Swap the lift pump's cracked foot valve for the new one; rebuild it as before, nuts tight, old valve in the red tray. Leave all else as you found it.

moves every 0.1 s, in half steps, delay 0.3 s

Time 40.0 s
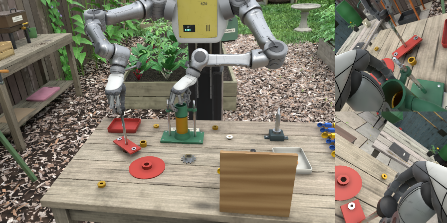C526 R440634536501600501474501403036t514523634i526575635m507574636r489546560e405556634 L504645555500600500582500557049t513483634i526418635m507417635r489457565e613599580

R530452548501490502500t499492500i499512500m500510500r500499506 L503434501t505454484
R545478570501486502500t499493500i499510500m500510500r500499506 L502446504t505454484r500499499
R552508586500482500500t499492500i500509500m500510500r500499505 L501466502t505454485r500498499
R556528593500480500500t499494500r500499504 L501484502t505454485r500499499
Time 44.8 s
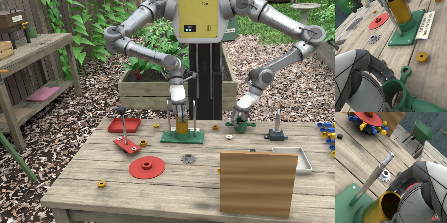C526 R505658555500600500500500400048t513519634i526582636m506583635r489544569e430577615 L575674563498600507582498557049t513483634i527418635m507418635r489453560e668594615

R498412501t504545484r500501497 L499498503i500499500
R501410502t504545484r500501497 L501486502t500499500i500499500m500499500
R499420503t504545484r500501497 L502470499t500501500i500497500m500497500
R499440503t504545484 L509454485499496498500t499505499i500493500m500493500r500501503
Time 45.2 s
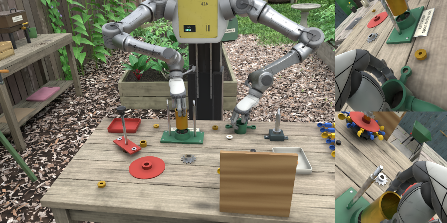C526 R505651555500600500500500400047t513519634i526581635m507583635r489544565e428570615 L575677563498600507582498557053t513486634i527417635m508416635r489453560e668596616

R499458503t504545484r500501498 L519448465497492499500t499507499i499491500m500491500r500501505
R499478503t504545484 L533460441497486499500t499506500i499492500m500492500r500501506
Rt504545484 L546476422497482497500t501495501i499503500m500503500r500502509
Rt504545484 L551488413497480497500t502490501i500510500m500509500
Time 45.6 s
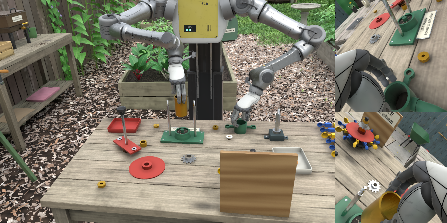C526 R505633555500600500500500400047t513519634i526581635m507583635r489546561e426561614 L576672561498600507581498558059t512488634i527413635m507412635r489454561e669592615

Rt504545484 L551490409497478497500t502488500i500512500m500512500
Rt504545484 L551492409497478497500t502489500i500511500m500511500
Rt504545484 L551492409496478495500t502491500i500510500m500511500
Rt504545484 L552492411494478496500t501492500i500505500m500505500
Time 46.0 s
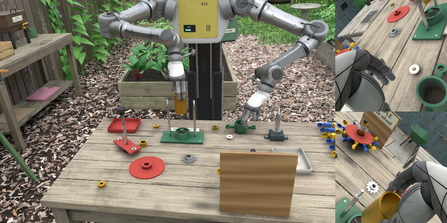C526 R505631555500600500500500400047t513519634i526581635m507583635r489546560e426559614 L584667546499600505574498567059t512487634i526412636m507411635r489456571e670586612

Rt504545484 L554492410494478496500t500497500i500505500m500505500
Rt504545484 L553492408494478496500t500497500
Rt504545484 L551494409496478495500t501491498i499506499m499506499r500500499
Rt504545484 L549494414496480495500t500499500i500501500m500501500
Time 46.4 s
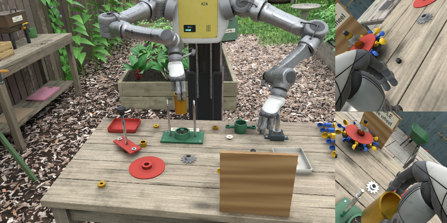C526 R505631555500600500500500400047t513519634i526581635m507583635r489546560e426559614 L594666528500600503564498577036t514475634i526424636m507424635r489456572e667585607

Rt503545484 L545496420496482495500t500501500i500499500
Rt503545484 L534508439495484498500e461512467
Rt503545484 L522524461497488497500r500500501
Rt503545484 L511532482
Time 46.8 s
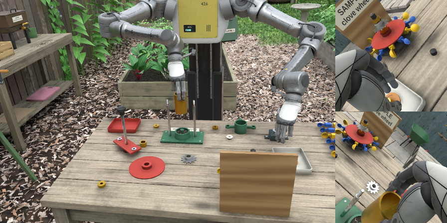C526 R505631555500600500500500400047t513519634i526581635m507583635r489546560e426559614 L606665506502600501550499587023t516468633i525429635m507429635r489456571e661586601

Rt503545484m500477493 L503530497
Rt503545484 L497518503
Rt503545484
Rt503545484
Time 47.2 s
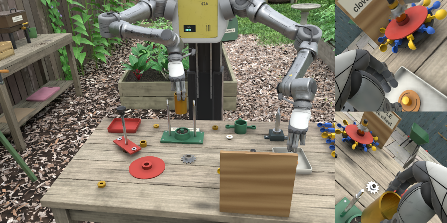C526 R505631555500600500500500400047t513519634i526581635m507583635r489546560e426559614 L612669496503600500542499591028t515471634i526427635m507427635r489456572e655588596

Rt503545484
Rt503545484
Rt503545484
R497496503t503545484 L497496503
